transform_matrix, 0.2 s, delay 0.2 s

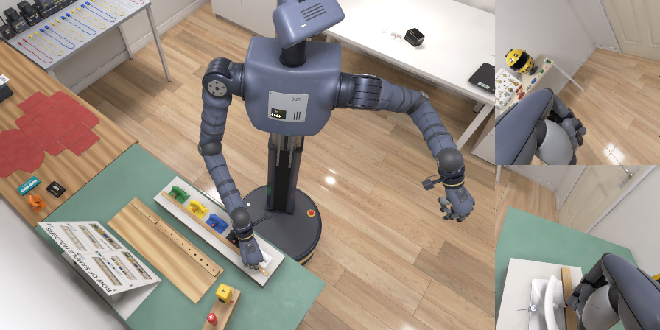R 466 -49 84, 3 2 -100, 86 51 4, 0, tips 21 44 80, 20 35 119, 6 44 74, -10 40 66, -22 39 60. L 298 567 343, 1 0 -100, -75 -67 -1, 0, tips 21 -44 80, 18 -47 124, 6 -44 74, -10 -40 66, -22 -38 60. Base. Camera 897 37 1444, -53 -12 -84, -17 98 -3
right matrix: -0.513 0.858 0.030 0.466 0.859 0.512 0.023 -0.049 0.005 0.037 -0.999 0.084; gripper: 0.000; thumb: 0.021 0.044 0.080; index: 0.020 0.035 0.119; middle: 0.006 0.044 0.074; ring: -0.010 0.040 0.066; little: -0.022 0.039 0.060
left matrix: 0.665 -0.746 0.008 0.298 -0.746 -0.665 -0.001 0.567 0.006 -0.005 -1.000 0.343; gripper: 0.000; thumb: 0.021 -0.044 0.080; index: 0.018 -0.047 0.124; middle: 0.006 -0.044 0.074; ring: -0.010 -0.040 0.066; little: -0.022 -0.038 0.060
base: 0.000 0.000 0.000

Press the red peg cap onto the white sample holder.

right matrix: -0.514 0.858 0.007 0.453 0.858 0.514 0.000 -0.055 -0.003 0.007 -1.000 0.092; thumb: 0.021 0.045 0.080; index: 0.016 0.054 0.126; little: -0.023 0.039 0.060
left matrix: 0.665 -0.746 0.005 0.301 -0.746 -0.665 -0.001 0.566 0.004 -0.003 -1.000 0.343; thumb: 0.022 -0.044 0.080; index: 0.017 -0.049 0.125; middle: 0.006 -0.043 0.074; ring: -0.010 -0.040 0.067; little: -0.023 -0.039 0.060
